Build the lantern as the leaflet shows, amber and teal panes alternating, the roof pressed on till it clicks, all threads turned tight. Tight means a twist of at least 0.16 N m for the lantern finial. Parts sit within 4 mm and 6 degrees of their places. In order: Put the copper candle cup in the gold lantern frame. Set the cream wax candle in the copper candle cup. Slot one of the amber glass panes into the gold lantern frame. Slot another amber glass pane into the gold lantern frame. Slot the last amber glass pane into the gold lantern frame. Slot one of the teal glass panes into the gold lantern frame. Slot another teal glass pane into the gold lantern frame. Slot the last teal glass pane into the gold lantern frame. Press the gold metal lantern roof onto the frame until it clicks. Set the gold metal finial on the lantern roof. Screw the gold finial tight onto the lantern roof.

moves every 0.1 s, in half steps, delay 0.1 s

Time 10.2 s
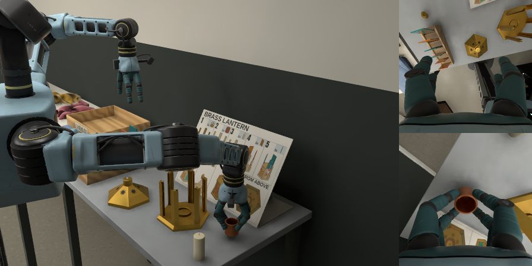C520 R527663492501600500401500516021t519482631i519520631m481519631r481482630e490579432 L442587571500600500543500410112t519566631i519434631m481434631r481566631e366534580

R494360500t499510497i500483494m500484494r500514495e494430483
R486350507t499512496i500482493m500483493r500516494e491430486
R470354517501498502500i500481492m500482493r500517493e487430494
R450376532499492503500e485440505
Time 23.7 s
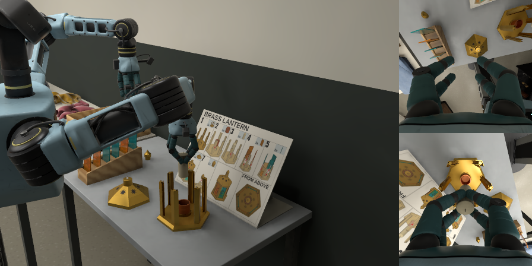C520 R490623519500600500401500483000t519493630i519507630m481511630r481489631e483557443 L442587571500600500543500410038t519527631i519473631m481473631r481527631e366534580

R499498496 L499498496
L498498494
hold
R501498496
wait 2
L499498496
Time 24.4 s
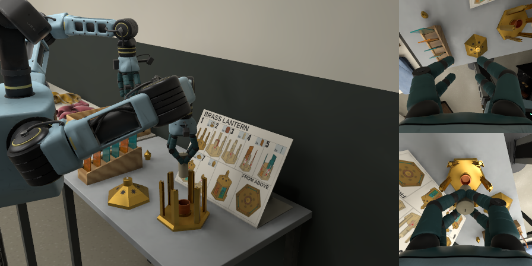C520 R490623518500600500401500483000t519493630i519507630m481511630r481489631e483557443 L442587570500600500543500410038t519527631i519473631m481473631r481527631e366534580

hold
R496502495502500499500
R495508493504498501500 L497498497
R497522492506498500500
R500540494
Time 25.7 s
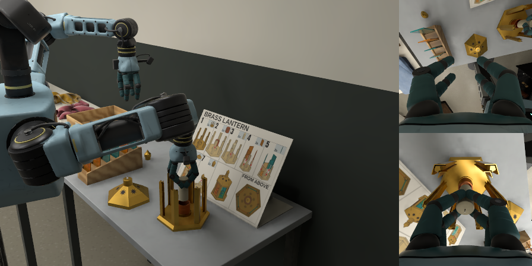C520 R490645518500600502402501482000t519494629i519507629m481510630r481489631e486566443 L442587570500600500543500410038t519527631i519473631m481473631r481527631e366534580

R499520498t499505498i500491496m500489495r500512495
R499514498
hold
hold
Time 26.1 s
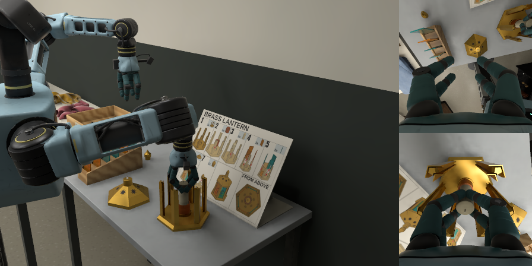C520 R490648518500600503402501482000t519493629i519507630m481511630r481489631e486568444 L442587570500600500543500410038t519527631i519473631m481473631r481527631e366534580

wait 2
R499508496
R499516496
R499526498
R499530498
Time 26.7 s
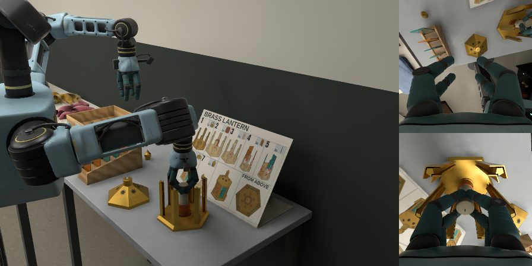C520 R490650518500600503402501482000t519493629i519507630m481511630r481489631e486569444 L442587570500600500543500410038t519527631i519473631m481473631r481527631e366534580

R499530498
R499526496
R499518496
R499512496
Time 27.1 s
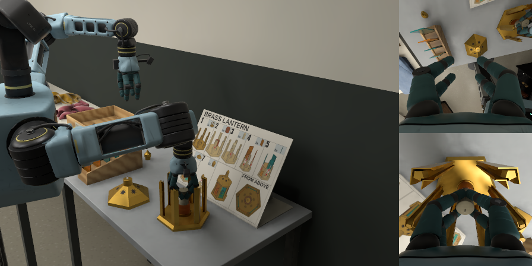C520 R490655518500600502402501482000t519493629i519507630m481511630r481489631e486572445 L442587570500600500543500410038t519527631i519473631m481473631r481527631e366534580

hold
hold
hold
R499500498500502500500t499505498
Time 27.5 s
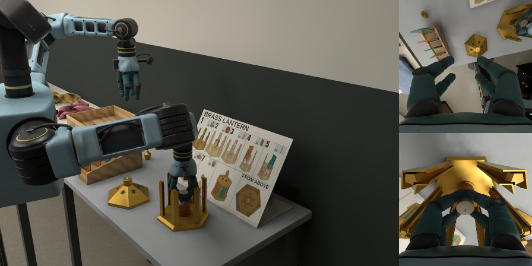C520 R490656518500600503402501482000t519493629i519507630m481511630r481489631e486572445 L442587570500600500543500410038t519527631i519473631m481473631r481527631e366534580

Rt499501499i500495497m500493497r500507496
Rt499493501i500504500m500502500r500499499
R499498498500500500500t499488501i500511501m500508500r500493500
R499488498t499488502i500512502m500508501r500493501
R497470497t500492501i500511502m500508501r500493501
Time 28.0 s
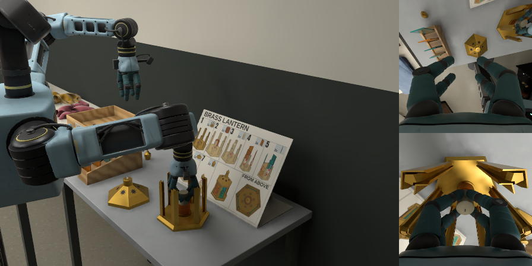C520 R490656518500600502401501483012t518485630i519513630m481515630r481485630e486572445 L442587570500600500543500410038t519527631i519473631m481473631r481527631e366534580

R497440497t500497501i500505501m500504501r500497501
R499410496t501500500i500501500m500501500r500499500
R499380496t500501500
R499362498e488436485
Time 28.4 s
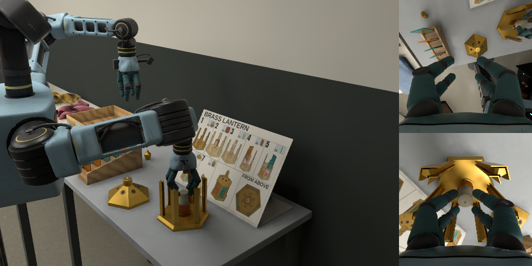C520 R490649518501600503401501483024t519480631i519520631m481520631r481481631e486568444 L442587570500600500543500410038t519527631i519473631m481473631r481527631e366534580

R499352498e485432486
R497352499
R497366497
R497384497
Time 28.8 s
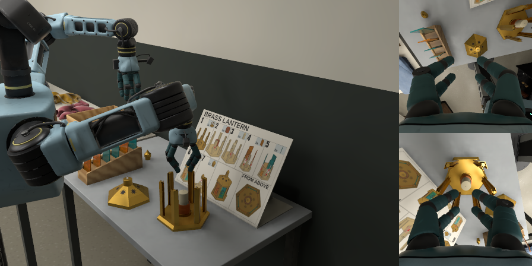C520 R490627518501600503401501483022t518481631i519520631m481519631r481481631e484558441 L442587570500600500543500410038t519527631i519473631m481473631r481527631e366534580

R499414496
R499442498
R499468498
hold
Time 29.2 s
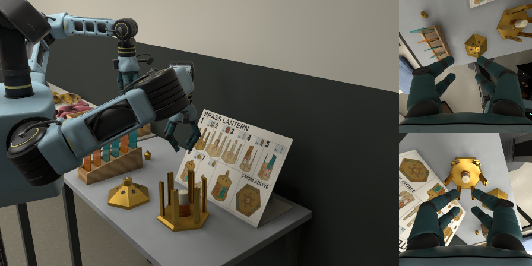C520 R490611518501600503401501483022t518481631i519520631m481519631r481481631e482552440 L442587570500600500543500410038t519527631i519473631m481473631r481527631e366534580

hold
hold
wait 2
L496498501500498500500
L492494513501490497500
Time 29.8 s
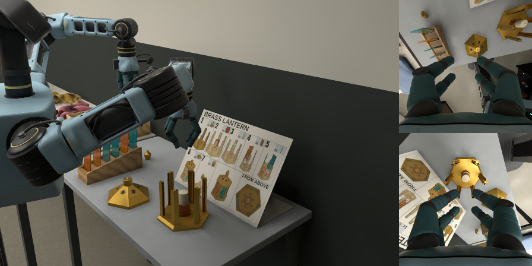C520 R490609518500600503402501483022t518481631i519520631m481519631r481481631e482551440 L442587570500600500543500410038t519527631i519473631m481473631r481527631e366534580

L483490531503480497500
L474486552502468495500e465508502
L461482571502456493500e451512500
L450480587500444489500e439518500
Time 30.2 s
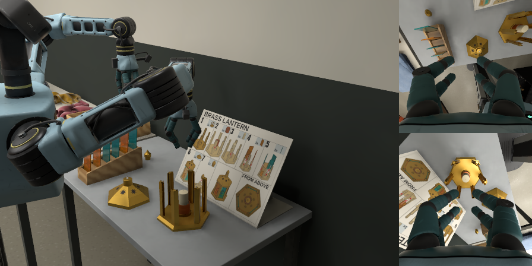C520 R490609518500600503402501483022t518481631i519520631m481519631r481481631e482551440 L440586574501600501550500414039t519527631i519473631m481473631r481527631e363535581

L437482600500432487500e429530503
L423490607496424489500e421540504
L413502609492418488500e420552507
L409518604486414490500e423564510
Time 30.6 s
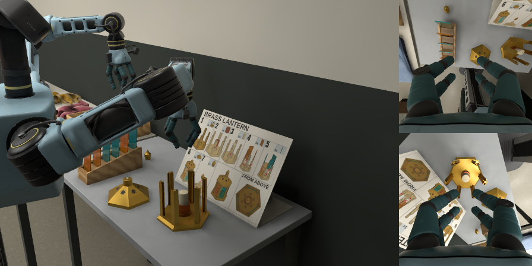C520 R490609518500600503402501483022t518481631i519520631m481519631r481481631e482552440 L431583590508600501576495435039t519527631i519473631m481473631r481527631e351539581

L410536595480412492500e431576514
L418554581475414496500e443588518
L434570565472418499500e459594521
L453582548469424502500e478602527
